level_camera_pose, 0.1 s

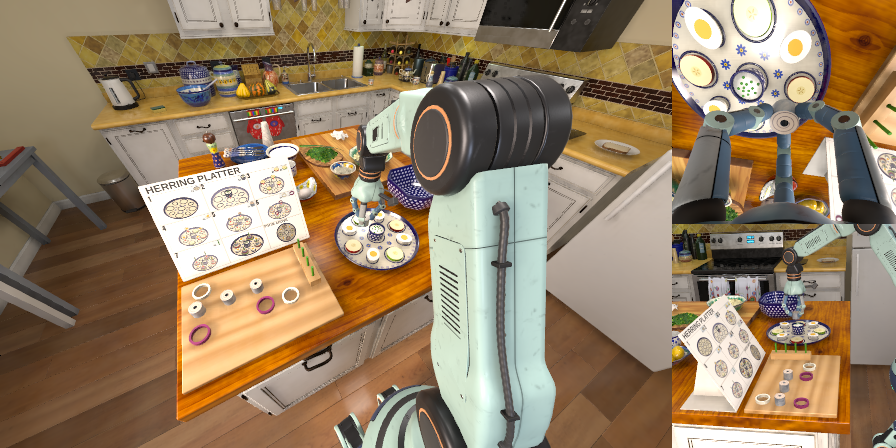R 91 484 530, 0 100 -1, -98 -1 -20, 29, tips 0 -23 146, 20 11 146, -19 11 146. Base. Camera 616, 0 70 72, 100 0 0
R523621383500600499402499480029t500500500i500500500m500500500 B500500500

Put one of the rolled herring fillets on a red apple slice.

R534623389500600499402500480014t500503499i496498498m504498498
